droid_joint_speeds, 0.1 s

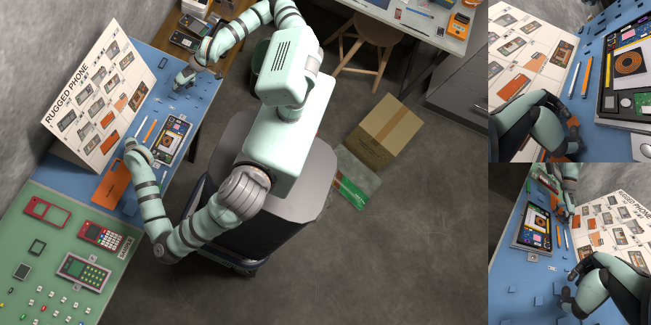R joints 36 65 -59 124 61 -52 34, 376 -163 863, 0 0 -100, 64 77 -1, 5, tips 14 27 91, 15 52 92, 5 36 62. L joints 24 36 -40 106 -164 68 170, 429 114 803, 0 0 -100, -75 66 0, 8, tips 14 -24 90, 15 -52 91, 5 -36 60. Torso joints 294. Base. Camera 80 625 2297, -1 -40 -92, -91 -38 17

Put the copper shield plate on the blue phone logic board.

[0.00, 0.00, 0.00, 0.00, 0.00, 0.00, 0.00, 0.94, 0.000, 0.000, 0.000, 0.000, 0.000, 0.000, 0.000, 0.000, 0.000, 0.13, 0.04, -0.07, 0.27, 0.04, 0.25, -0.10, 1.00, 0.000, 0.000, 0.000, 0.000, 0.000, 0.000, 0.000, 0.000, 0.000, 0.000, 0.000, 0.000, 0.00]
